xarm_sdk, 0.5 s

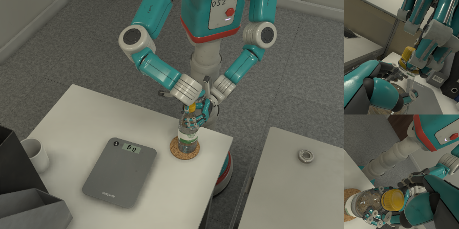R 297 -203 961, 0 0 -100, -74 67 0, 43, tips 10 4 82, 16 57 83, 4 57 83, -7 26 44, -14 26 39. L 297 -216 911, -15 -97 -17, -99 16 -1, 22, tips 11 -14 81, 15 -44 82, 3 -49 82, -8 -55 80, -18 -60 71. Camera 901 -505 1732, -59 24 -77, 37 93 0
right.set_servo_cartesian([297.1, -202.5, 961.2, -179.8, 0.2, -132.0])
right.set_gripper_position(579)
right.move_thumb(10.3, 4.2, 82.3)
right.move_index(16.0, 57.4, 82.9)
right.move_middle(4.0, 57.3, 82.8)
right.move_ring(-6.8, 26.5, 43.8)
right.move_little(-14.4, 26.0, 39.4)
left.set_servo_cartesian([296.9, -215.8, 911.0, -176.2, -80.3, -102.7])
left.set_gripper_position(300)
left.move_thumb(11.5, -14.1, 81.5)
left.move_index(14.8, -43.6, 81.9)
left.move_middle(2.8, -49.2, 81.8)
left.move_ring(-7.9, -55.1, 80.2)
left.move_little(-18.3, -59.5, 71.3)

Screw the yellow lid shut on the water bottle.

right.set_servo_cartesian([297.3, -202.6, 961.2, -179.9, 0.2, -132.0])
right.set_gripper_position(281)
right.move_thumb(10.3, 15.8, 82.3)
right.move_index(16.0, 45.7, 82.9)
right.move_middle(4.0, 44.5, 82.8)
right.move_little(-14.4, 26.3, 39.1)
left.set_servo_cartesian([296.6, -215.0, 908.4, -180.1, -80.3, -98.8])
left.set_gripper_position(99)
left.move_thumb(10.2, -40.9, 71.5)
left.move_index(13.5, -37.6, 80.0)
left.move_middle(3.1, -38.6, 78.2)
left.move_ring(-7.3, -48.7, 79.4)
left.move_little(-19.3, -53.5, 72.3)
